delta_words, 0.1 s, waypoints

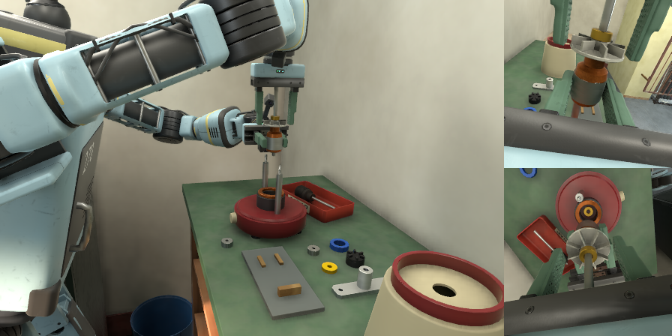R 57 136 807, 0 100 0, -98 0 -17, 62. L 57 190 808, 18 0 -98, -98 2 -18, 37. Base. Camera 399, 1 30 95, 100 -3 0

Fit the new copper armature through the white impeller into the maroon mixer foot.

R up 6 tipaway 0 L down 1 tipaway 0 close 10 B500500500
